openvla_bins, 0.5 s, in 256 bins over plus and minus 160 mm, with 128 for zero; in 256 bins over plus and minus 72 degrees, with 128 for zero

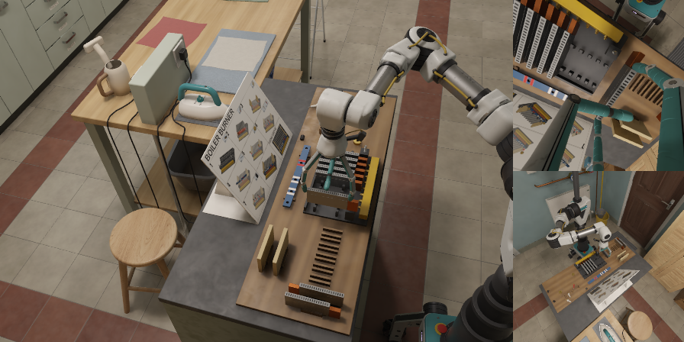R 215 37 1355, 8 67 74, -31 72 -62, 121, tips 0 53 154, 65 36 202, -64 35 202. Base. Camera 1202, -7 -67 -74

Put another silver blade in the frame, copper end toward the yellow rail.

148 88 190 127 128 128 156 128 128 128 128 128 128 128 128 128 128 128 128
